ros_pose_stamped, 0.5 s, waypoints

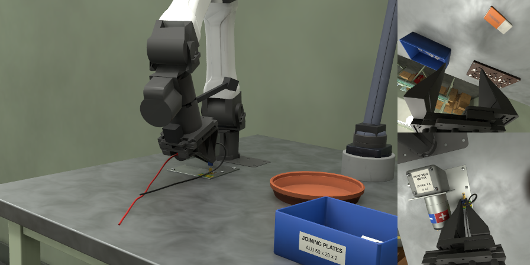R 209 -230 838, -37 0 -93, -1 100 1, 9. L 349 329 918, 36 -24 -90, 9 97 -23, 75. Camera 1210 485 1118, -79 -59 -19, -60 80 2
right_pose: {position: {x: 0.2091, y: -0.2303, z: 0.8376}, orientation: {x: 0.007, y: -0.982, z: -0.004, w: 0.188}}
right_gripper: {position: 0.0086}
left_pose: {position: {x: 0.3491, y: 0.3293, z: 0.9184}, orientation: {x: 0.023, y: 0.974, z: -0.121, w: 0.189}}
left_gripper: {position: 0.0750}

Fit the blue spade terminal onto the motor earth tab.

right_pose: {position: {x: 0.2086, y: -0.2305, z: 0.8344}, orientation: {x: 0.007, y: -0.983, z: -0.004, w: 0.186}}
right_gripper: {position: 0.0042}
